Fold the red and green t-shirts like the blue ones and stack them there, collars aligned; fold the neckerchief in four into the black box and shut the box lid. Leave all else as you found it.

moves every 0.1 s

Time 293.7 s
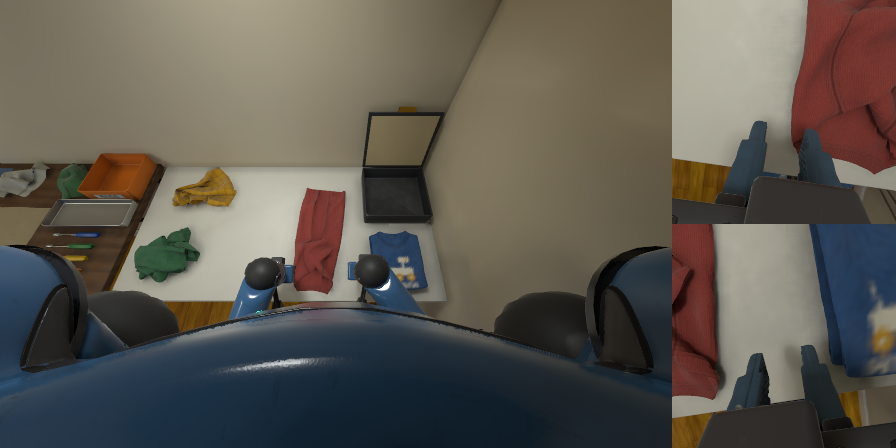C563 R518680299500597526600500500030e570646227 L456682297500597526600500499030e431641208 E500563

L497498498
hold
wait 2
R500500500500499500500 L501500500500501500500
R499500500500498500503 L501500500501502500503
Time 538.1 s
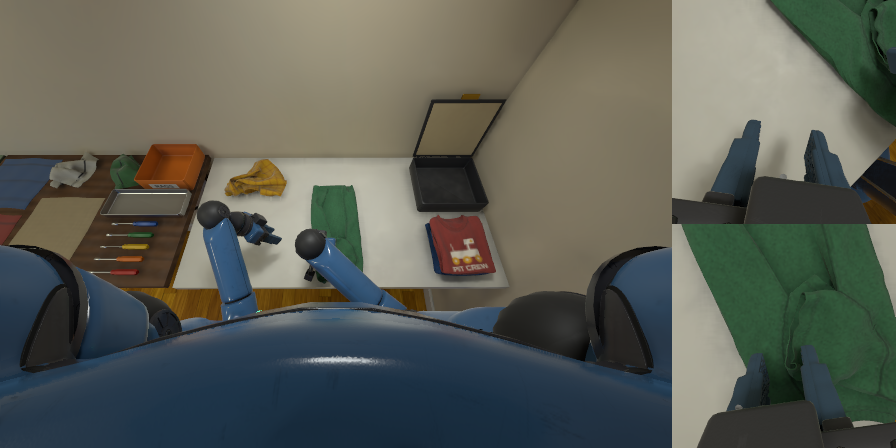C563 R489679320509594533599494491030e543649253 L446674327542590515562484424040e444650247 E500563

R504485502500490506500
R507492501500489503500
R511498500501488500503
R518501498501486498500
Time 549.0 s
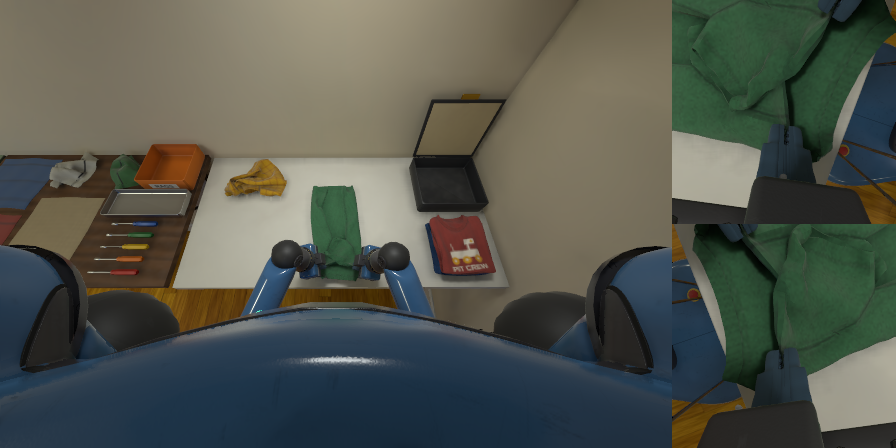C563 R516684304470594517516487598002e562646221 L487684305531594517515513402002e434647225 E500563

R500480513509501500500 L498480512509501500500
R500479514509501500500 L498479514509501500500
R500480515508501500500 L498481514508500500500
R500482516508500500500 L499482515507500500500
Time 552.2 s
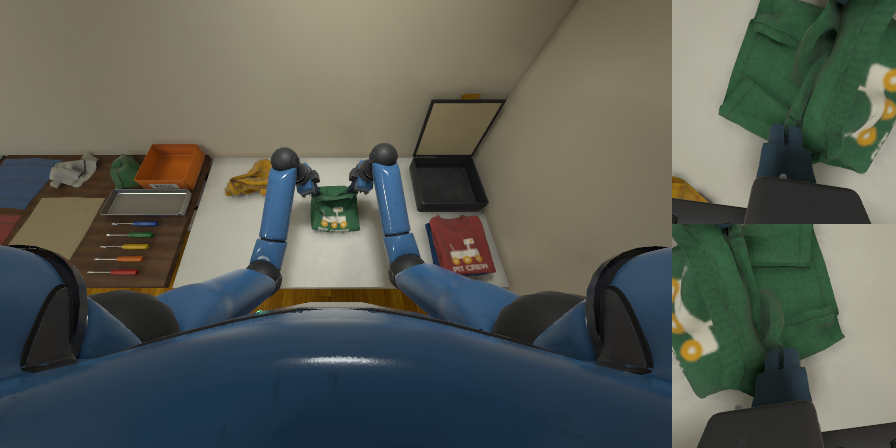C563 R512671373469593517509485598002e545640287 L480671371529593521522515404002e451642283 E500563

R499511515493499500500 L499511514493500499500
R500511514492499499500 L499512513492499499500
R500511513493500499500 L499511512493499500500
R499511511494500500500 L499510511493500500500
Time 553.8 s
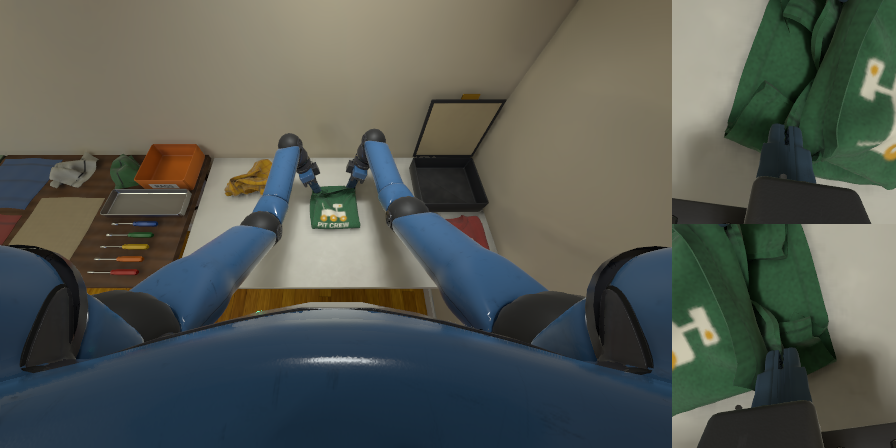C563 R511687386471595488508515598002e541617315 L479687383531595492523485404002e452625309 E500563

hold
R500500500499500500500 L500501501499500500500
R500501500498500500500 L498502503498500500500
R500502500498500500500 L497501505497500499500
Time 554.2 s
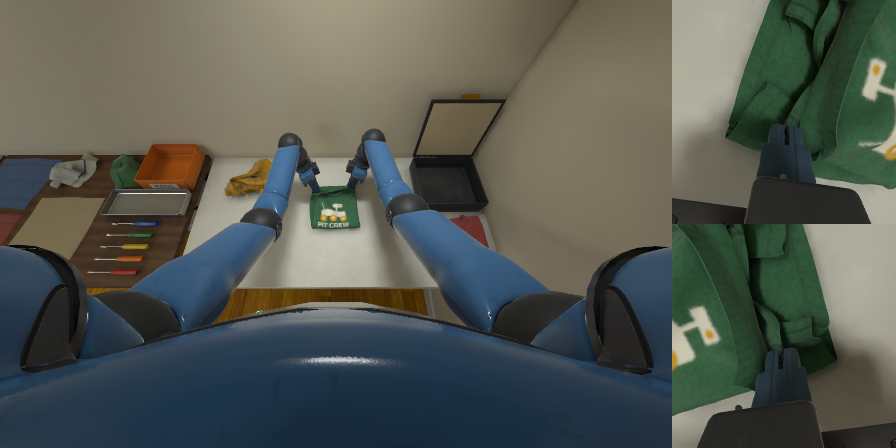C563 R511687386471595486508517598002e541616317 L479687384532594490522482404002e452623311 E500563

R500502500498500500510 L498501506498500499510
R500501501499500500507 L499501506499500500508
R500501503499500500516 L499501504499500501516
R500500504 L499500504
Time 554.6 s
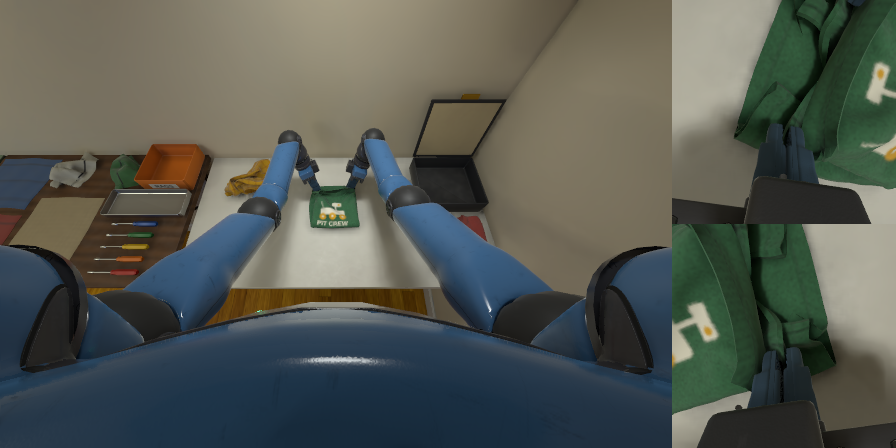C563 R511688387471594484508519598009e541612319 L478688387532594488522480405011e452618315 E500563

R500499505500501500513 L500500504501500500515
R500499505501500500500 L500499505
R500499505502500500500 L500499504502500500500
R500498505503500500500 L500498505503500500500
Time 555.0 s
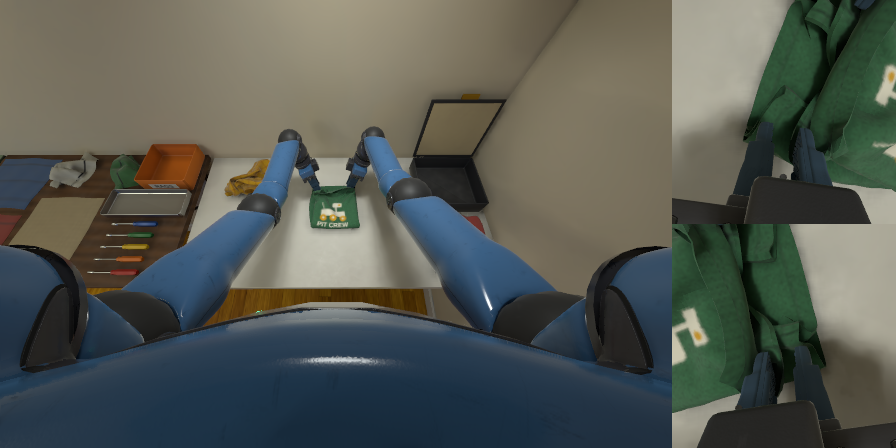C563 R511688389471595486509517598020e540608322 L478688389532594490522483404020e452616316 E500563

R500497506503500500500 L500498506503500500500
R500497508504500500500 L500496508503500500500
R500497509504500501500 L499497508504500501500
R501497508504500501500 L499497508504500501500
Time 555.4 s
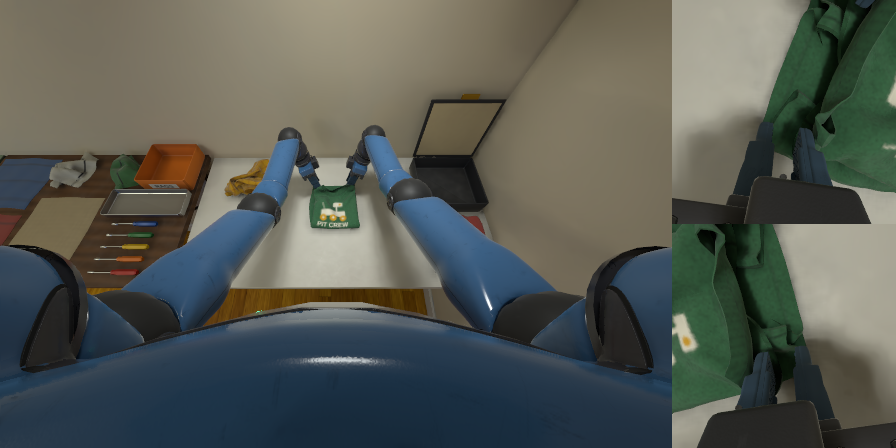C563 R511686393470595491508512599020e541608322 L478687392531595495522488403020e452616317 E500563

R501495508504500500500 L500496507504500500500
R501496505504500500500 L500495506505500500500
R501495503505500500503 L499495504505500500503
R502493501506501500500 L498493502505500500500
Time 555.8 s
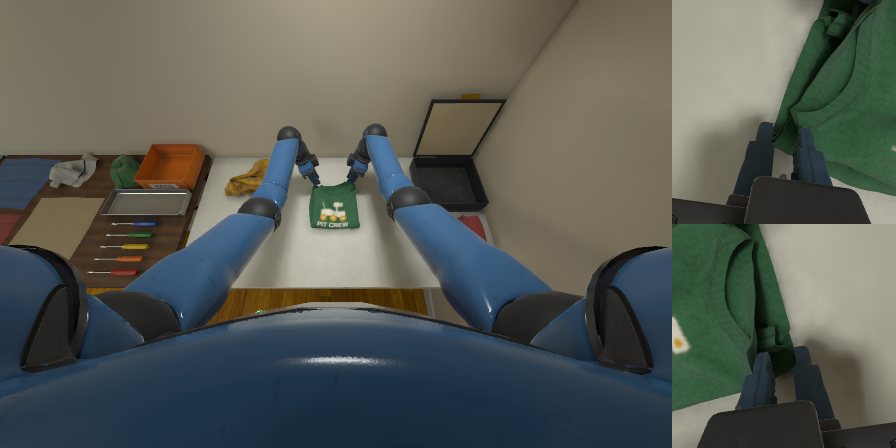C563 R512684395470595498509505600020e541612319 L478684395531595502522495403020e452618315 E500563

R502490500507501500505 L496490500506500500505
R504487500507502501500 L495487499507501500500
R505485499507503501503 L494485499508502500500
R506484499508503500500 L493484500508503500500
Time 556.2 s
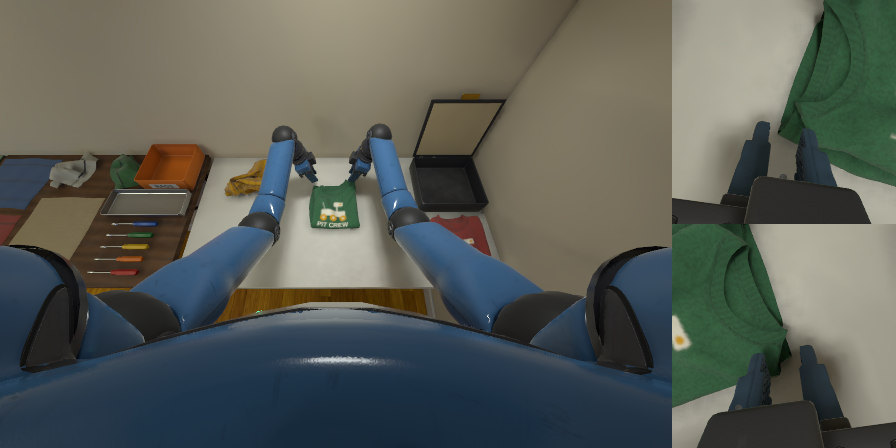C563 R514678395469595510512494599028e543622311 L475679394531594512520506402025e450625309 E500563

R506485500508503500500 L493485500508503501505
R506487500507502500500 L495486500508503501500
R506490499507501500504 L497490499507503500500
R505493496506501498500 L499492496506503501500
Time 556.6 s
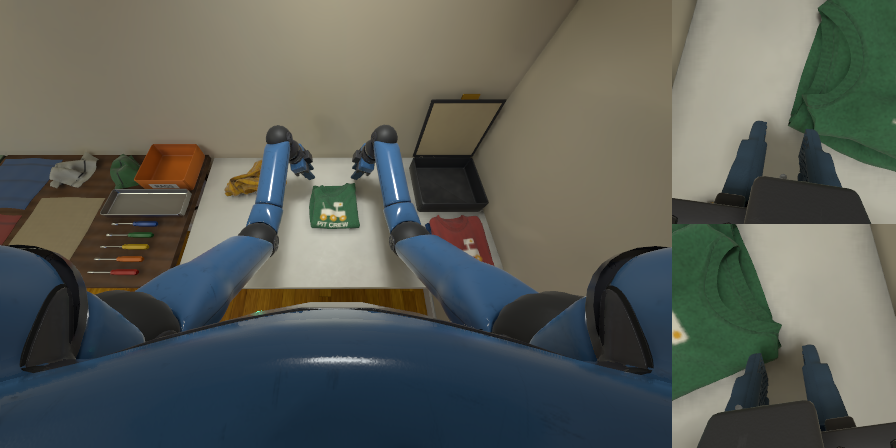C563 R516673395470593522515482597032e544629304 L473673394531593521516517403030e449630303 E500563

R504494492505501496500 L500494492506503502503
R504495486505500492500 L500495486506503503500
R505495480505500489503 L500495480506503504500
R504495474505500486500 L500495474505503504500
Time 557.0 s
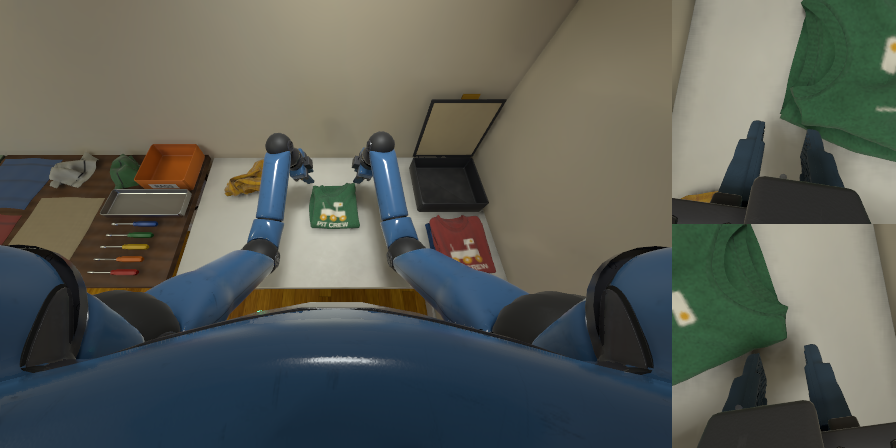C563 R519671387483594529512473595035e543635296 L473671387527592529510527404033e449636295 E500563

R504496470504500484500 L500496470505503505504
R504497467504500484500 L500497468505503505500
R504497466504500484504 L501497467505502505500
R503498466504500485500 L500497466504502505500
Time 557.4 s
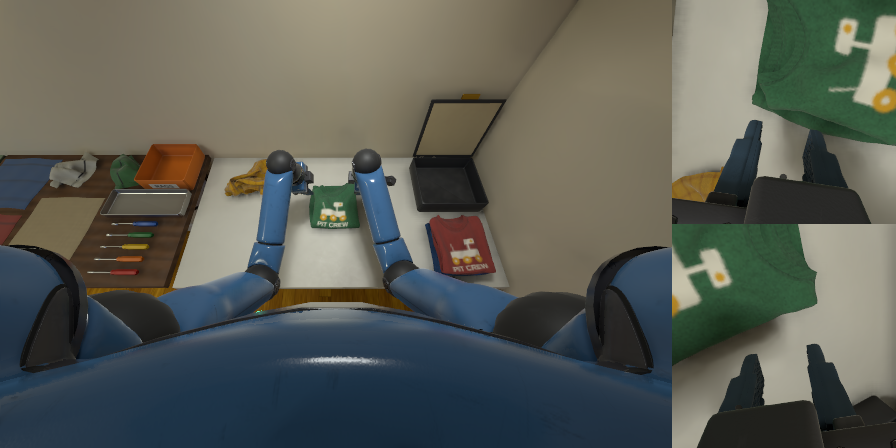C563 R520669373506593536505464593039e541642283 L473669373521591535504535406037e450643280 E500563

R503498466503500487500 L500498466504502504503
R502499468503500491500 L500499469504502503500
R501500471503500494500 L501500471504501502500
R500502472503500497500 L502501472504500501500
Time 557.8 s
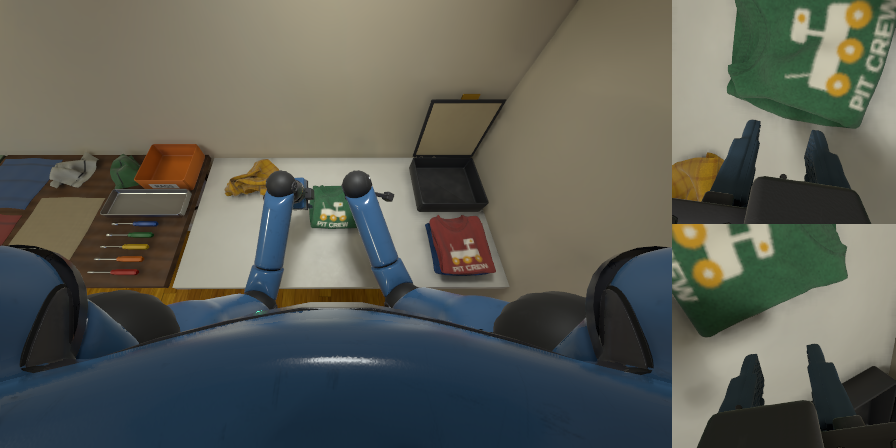C563 R521669359517590541500459591039e542646270 L474669359518590541501541409040e448648265 E500563

R498503473503500499503 L502503473503500501500
R497506472503499500500 L503506472503500500500
R497508471503500500500 L504508471503500500503
R496509471503500500500 L505509471503500500500
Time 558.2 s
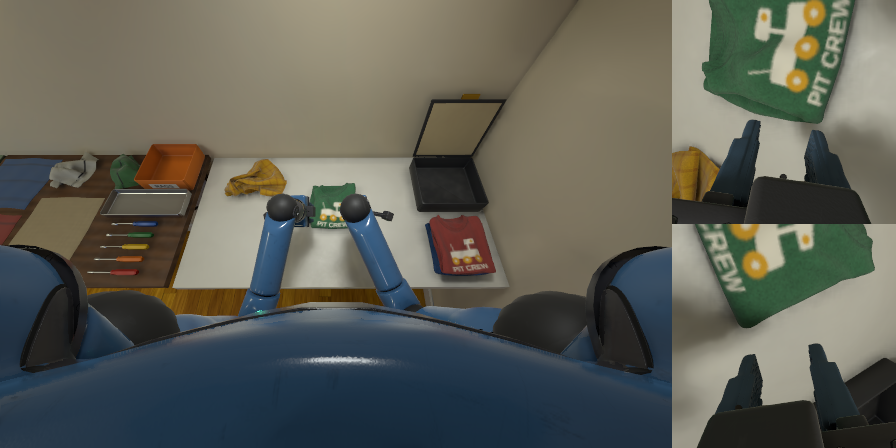C563 R520672347517588545500454589042e546649257 L475672346517588545500545411040e446650250 E500563

R495510473503500500500 L505509473503500500500
R496509476503500500500 L505509476503500500500
R496508480503500500500 L505508480502500500500
R497507485 L503506485502500500500
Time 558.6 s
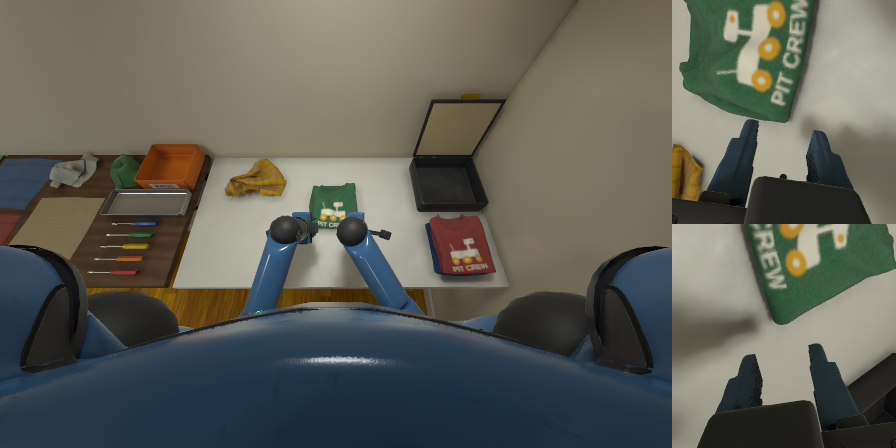C563 R518675337517585549500450587042e552650247 L477675337517586548501549413043e442650238 E500563

R498505491501500500503 L502504491
R499502496 L501503496
hold
L500500500
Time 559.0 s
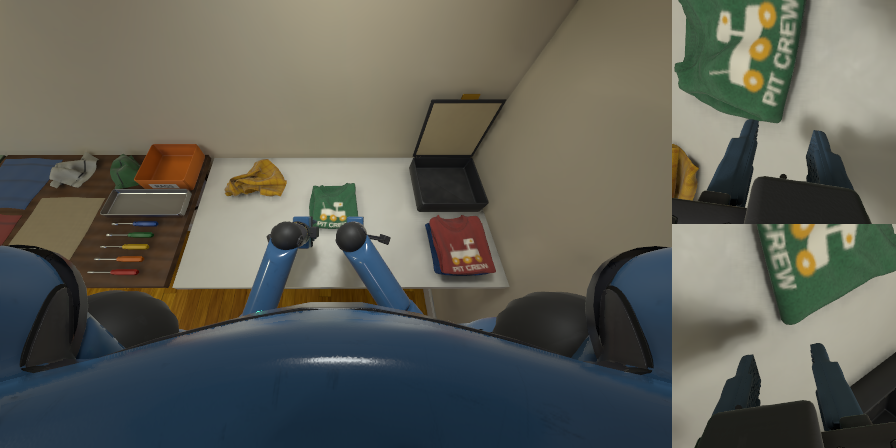C563 R518676335517585550500450586045e553650245 L478676335517585549501550413043e440649234 E500563

hold
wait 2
R499502502 L501502502
R498505505 L502505505
R497509509 L504509510
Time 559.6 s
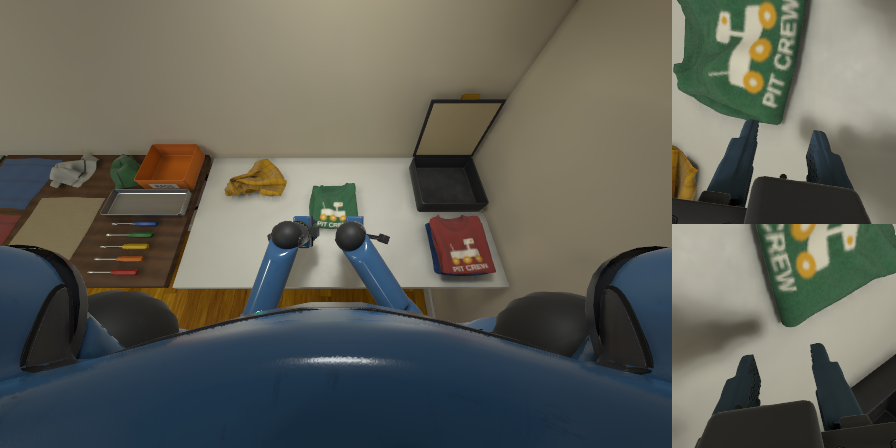C563 R517677336517585550500450586045e553650246 L478677336517585549501550413043e440650235 E500563

R496512513 L505512513
R496513514 L505513514
R496514514 L505514514
R496513513 L504513513
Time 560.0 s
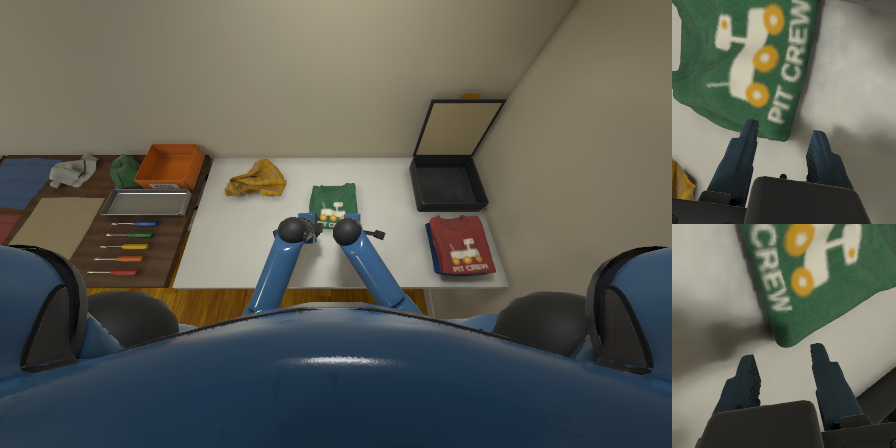C563 R516683342518585550500450586045e550650249 L480683342517585549501550413043e442650240 E500563

R497512510 L502512511
R499510508 L501510508
R500509507 L500509506
R500508506 L500508505
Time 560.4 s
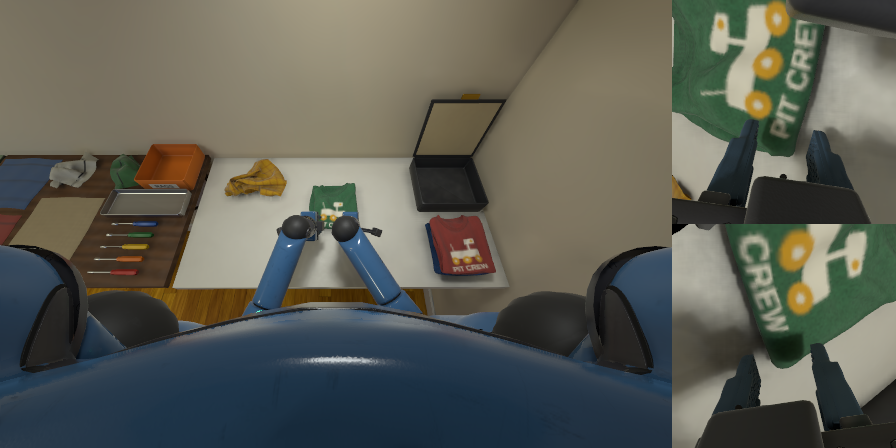C563 R515688346518585550500450586045e549650251 L481688346517585549501550413043e443650243 E500563

R500508504 L500508505
R500507504 L500508505
R500507504 L500507504
R500506503 L500505502
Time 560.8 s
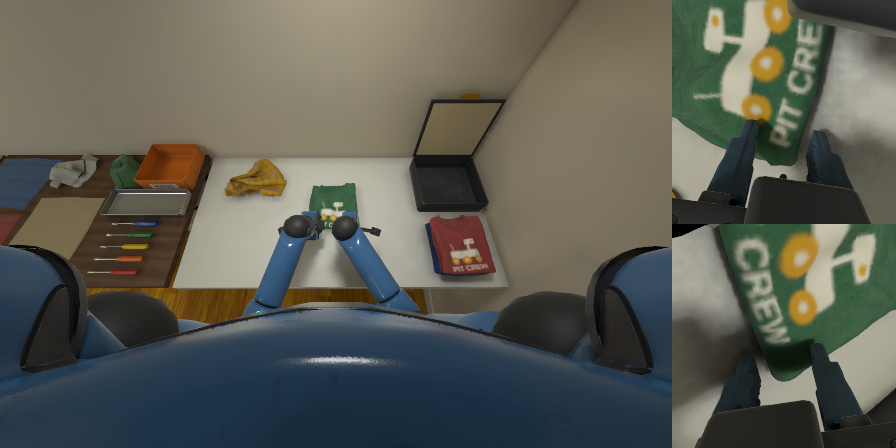C563 R515691348518585550500450586045e548650252 L481691348517585549501550413043e444650244 E500563

R500504502500500500493 L500504501500500500495
R500503500 L500503500
R500502499500500500487 L500503500500500500488
R500503499
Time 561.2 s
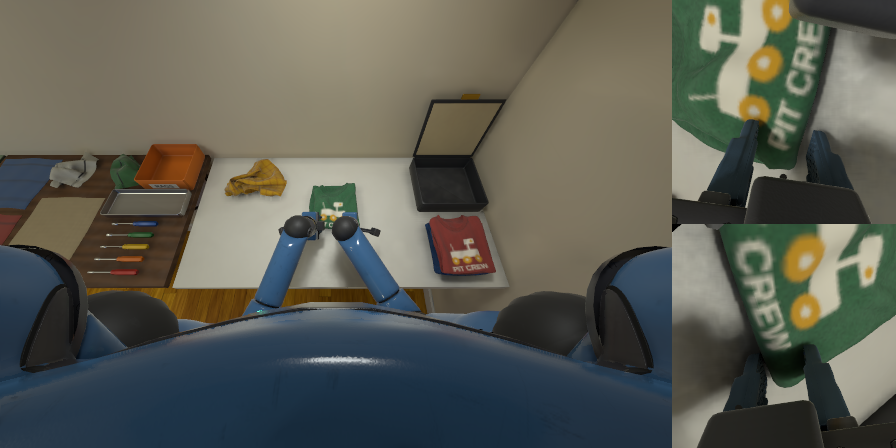C563 R515693348518585550500450586032e548650253 L481693349517585549501550413043e444650245 E500563

R500503500500500500490 L500503499500500500482
R500502500500500500490 L500503500
R500501499500500500496 L500502499500500500492
R500501499 L500501498
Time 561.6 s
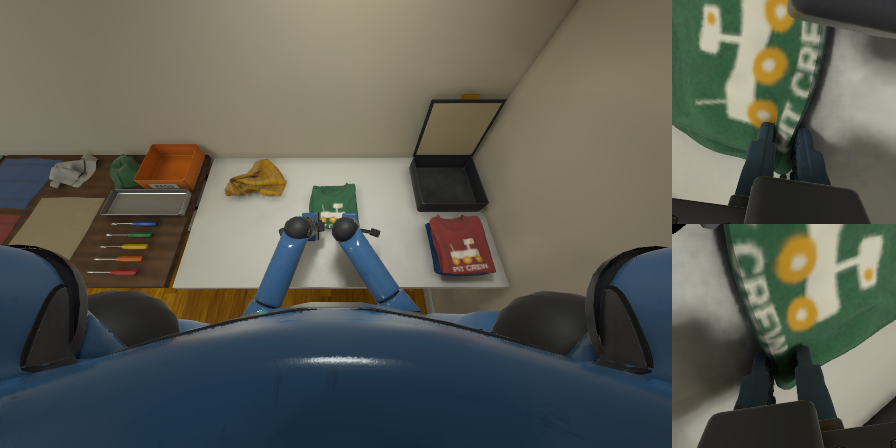C563 R515694348518585550499450586022e548650252 L481694348517585549501550413017e444650244 E500563

R500502499500500500490 L500502499500500500494
R500502499
R500502499 L500501499
hold
